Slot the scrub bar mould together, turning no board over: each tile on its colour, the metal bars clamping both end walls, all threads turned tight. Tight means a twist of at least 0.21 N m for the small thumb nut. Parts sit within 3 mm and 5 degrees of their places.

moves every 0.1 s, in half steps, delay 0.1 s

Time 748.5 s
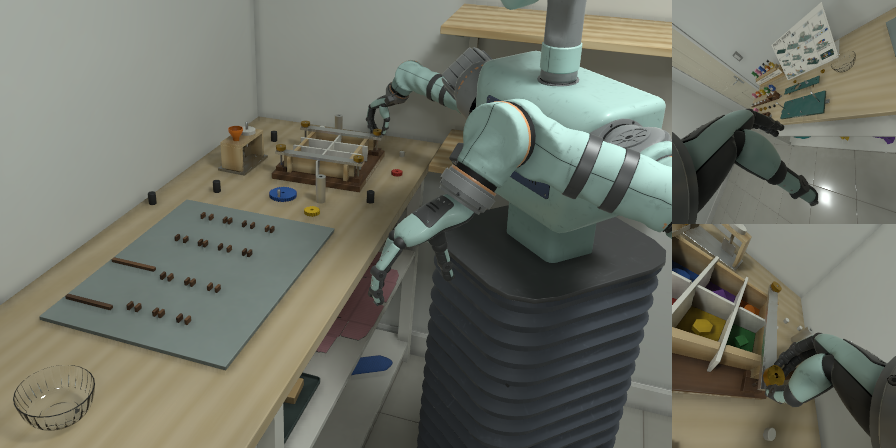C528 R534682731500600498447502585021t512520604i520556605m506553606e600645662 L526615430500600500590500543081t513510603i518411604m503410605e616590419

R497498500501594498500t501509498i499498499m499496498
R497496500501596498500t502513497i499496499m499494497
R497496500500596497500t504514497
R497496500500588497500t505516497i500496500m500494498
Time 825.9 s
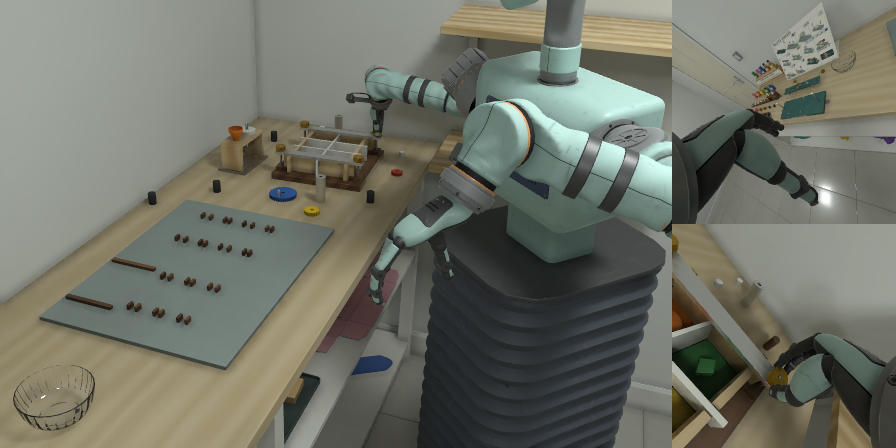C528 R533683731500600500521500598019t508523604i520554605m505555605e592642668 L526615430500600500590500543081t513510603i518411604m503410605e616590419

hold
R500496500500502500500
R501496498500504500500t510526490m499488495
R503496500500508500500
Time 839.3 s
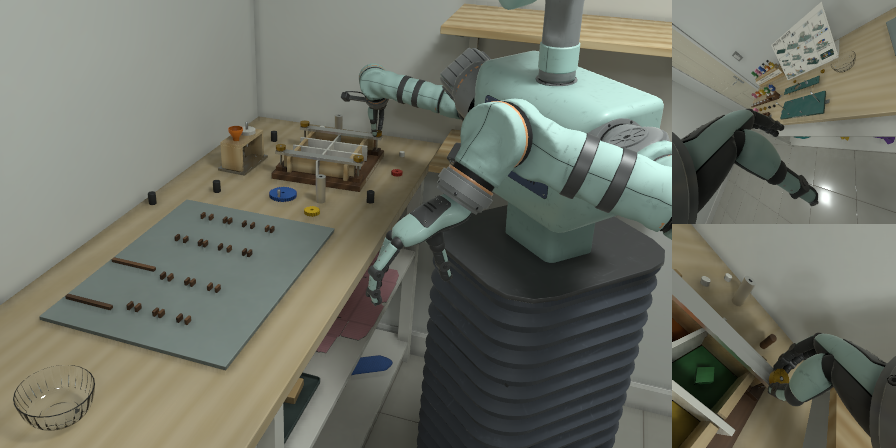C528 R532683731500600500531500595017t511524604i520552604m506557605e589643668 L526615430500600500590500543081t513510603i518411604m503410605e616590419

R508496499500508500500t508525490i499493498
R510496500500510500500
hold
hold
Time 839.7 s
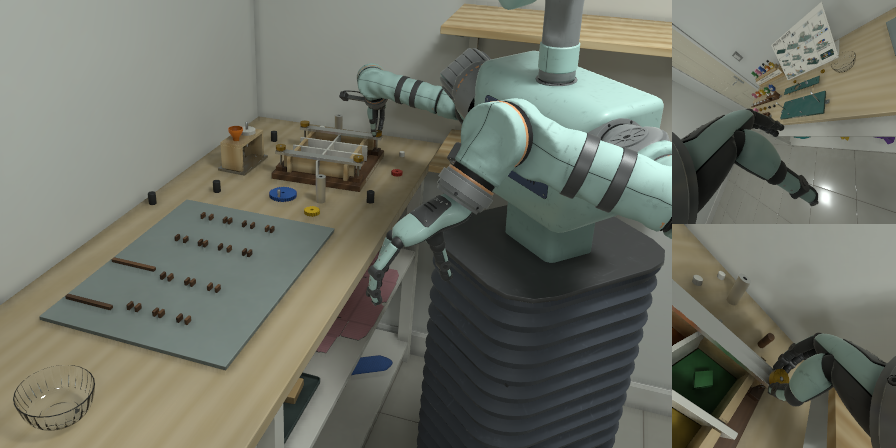C528 R532683731499600500536500593017t511524604i520551604m506557605e588643668 L526615430500600500590500543081t513510603i518411604m503410605e617590419

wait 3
R504496498500500500500
hold
hold
R506496499
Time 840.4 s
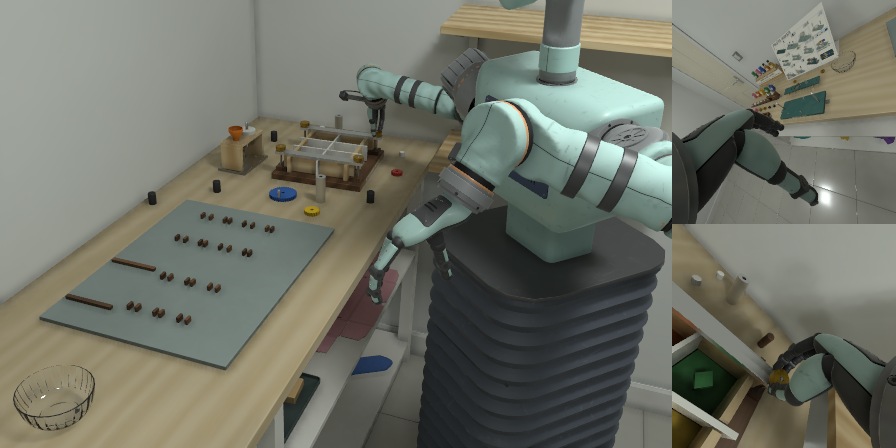C528 R532683731499600500536500593017t511524604i520551604m506557605e587643668 L526615430500600500590500543081t513510603i518411604m503410605e616590419

R503496500500500500500t509525490i498494498
hold
R504496498
hold
R503496500500500500500
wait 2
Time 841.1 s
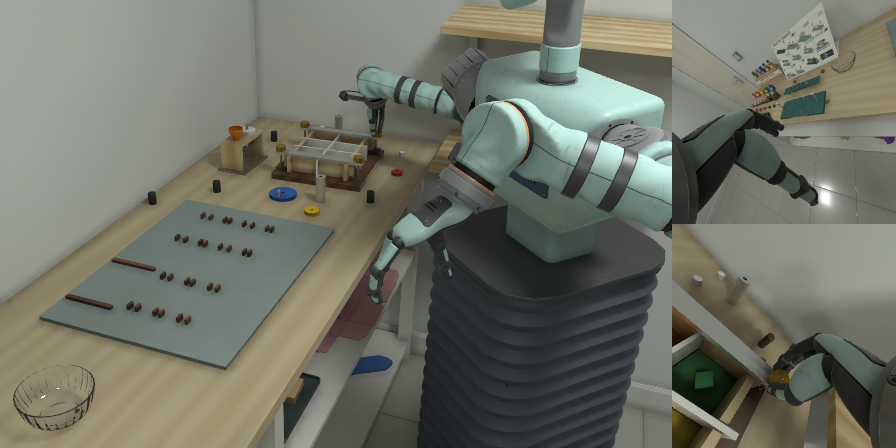C528 R532683731500600500535500594017t512524604i520551604m506557605e587643668 L526615430500600500590500543081t513510603i518411604m503410605e616590419

hold
R507496498500494500500t507521492i499496498m499486494
R510496498500482500500t503508498i500498499m499495498
R510496498500472500500t499500500i500501500m500501500
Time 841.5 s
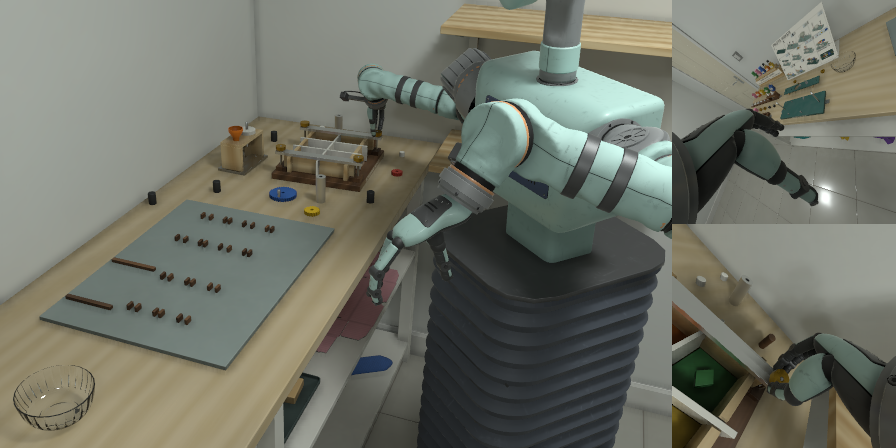C528 R532683731500600500528500596018t513524604i520552604m505557605e590643668 L526615430500600500590500543081t513510603i518411604m503410605e616590419

R507496498500460500500t499499500
R506498499500434500500t499498500i499501500m500502500
R506498499500416500500t499498500i500501500m500502500
R506496499500442500500t499496500i500503500m500504500
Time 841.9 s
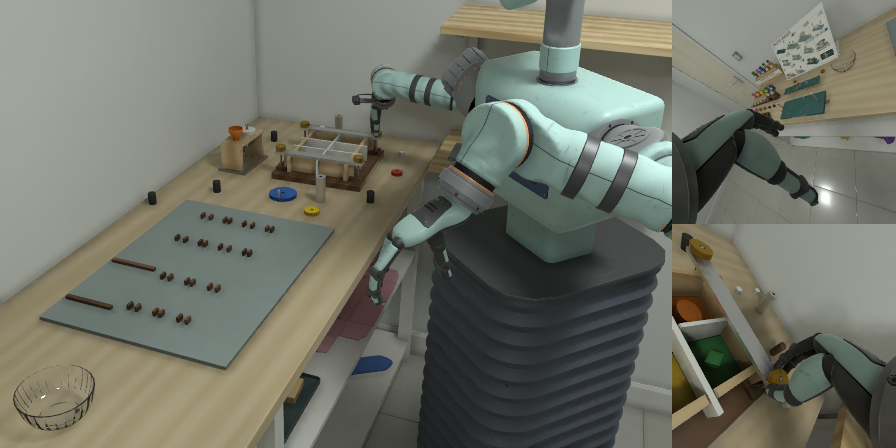C528 R533683731500600500483500598024t513520604i520555605m505559605e600638667 L526615430500600500590500543081t513510603i518411604m503410605e616590419

R503496500502478501500t498497499i500503500m500502500
hold
Rt499500500m500499500
Rt500500501i500501500
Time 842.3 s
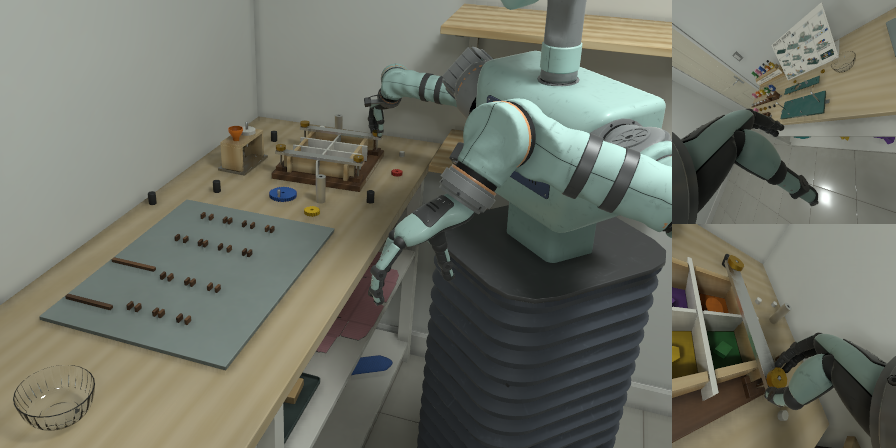C528 R533683731500600501473499596029t512518604i520558605m505561605e602637667 L526615430500600500590500543081t513510603i518411604m503410605e616590419

Rt501500501i500502500
Rt501504500i500497500m500495500
Rt501505500i500497501
Rt501505500m500495500
R500498500498500499500t500499500i500496500m500499500
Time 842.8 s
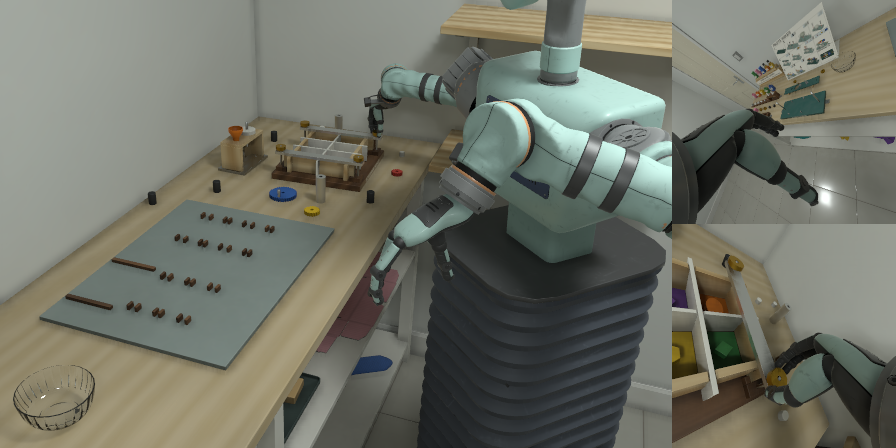C528 R533683731500600501473499596024t512520604i520556605m505557605e602637667 L526615430500600500590500543081t513510603i518411604m503410605e616590419

Rt501505499i500498499m500497499
Rt502516496i499493498m500492497
Rt503525491i498490496m499488495
Rt502520494i499492498m499491497
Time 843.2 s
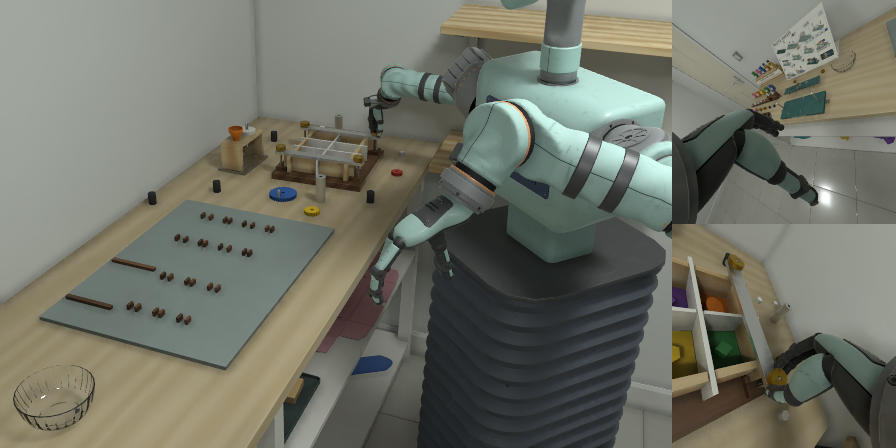C528 R533683731500600500473500596020t512522604i520554605m505555605e601637667 L526615430500600500590500543081t513510603i518411604m503410605e616590419

Rt502520494i499491498m499491497
R500496500
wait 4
R500496500500514500500
R500496500500528500500
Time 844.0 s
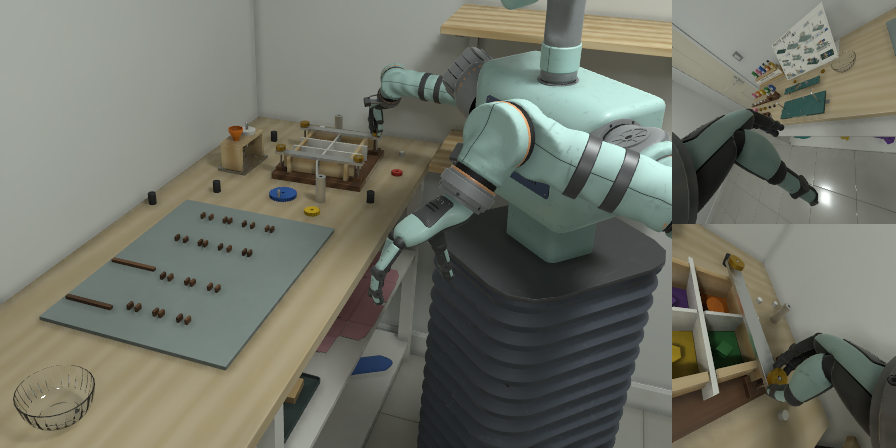C528 R533683731500600500475500597020t512522604i520554605m504555605e601637667 L526615430500600500590500543081t513510603i518411604m503410605e616590419

R500496500502534501500
R500496500500536500500t505522492i498490496m500489495
R500496500500536500500t507525491i498489496m500488495
R500496500500534500500t508527489i498488495m500486494
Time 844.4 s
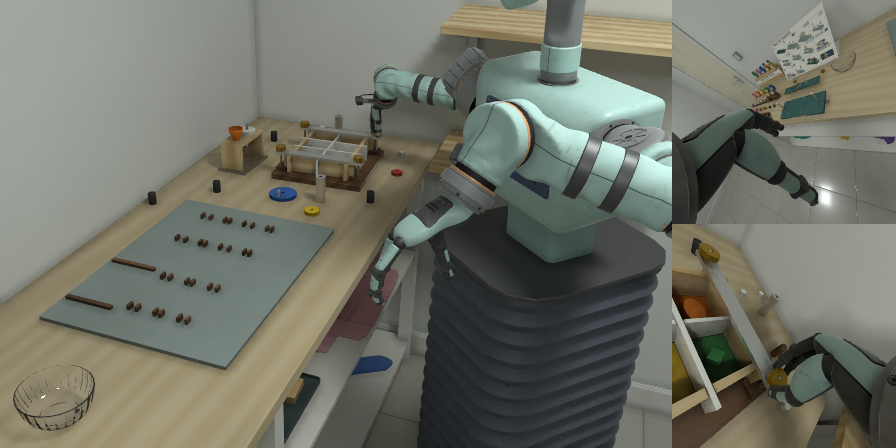C528 R533683731500600500500500600019t508523604i520553605m505555605e596640668 L526615430500600500590500543081t513510603i518411604m503410605e616590419

R503496500500532500500t510527489
R503496500500528500500i498489496
R504496498500516500500t506526490
hold
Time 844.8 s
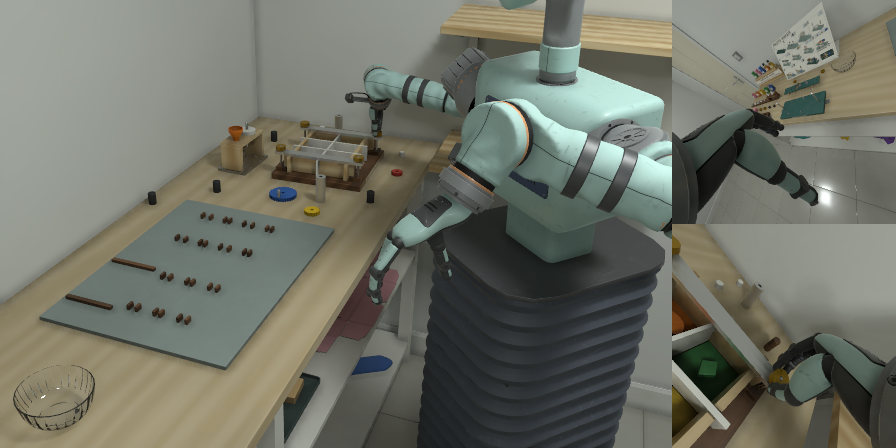C528 R532683731500600500521500598017t512524604i520551604m505556605e592642668 L526615430500600500590500543081t513510603i518411604m503410605e616590419

hold
hold
R506496499
R508496499500502500500
R508496499500504500500
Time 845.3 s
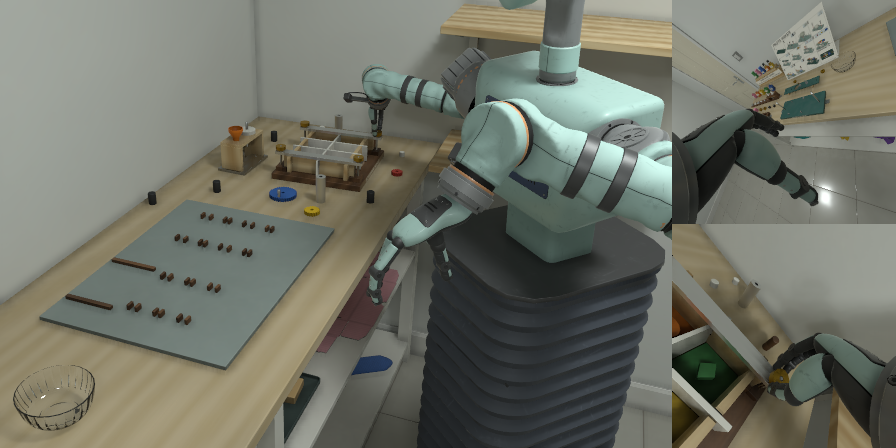C528 R532683731499600500523500597017t512524604i521551604m505556605e591642668 L526615430500600500590500543081t513510603i518411604m503410605e616590419

R508496499500506500500
R508496499500508500500
R508496499498508499500t506525490m499484493
R508496499498508499500
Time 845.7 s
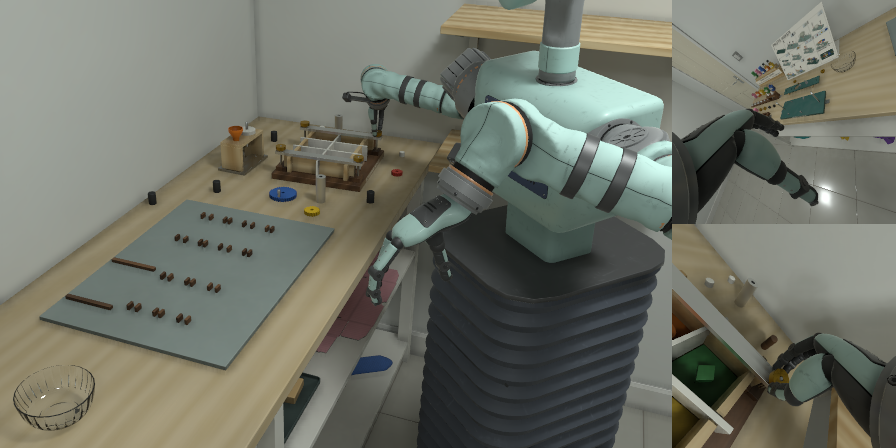C528 R532683731500600500527500596017t511524604i521551604m506556605e591642668 L526615430500600500590500543081t513510603i518411604m503410605e616590419

R508496499500510500500
R508496499500510500500
R508496499500508500500
R508496499500508500500
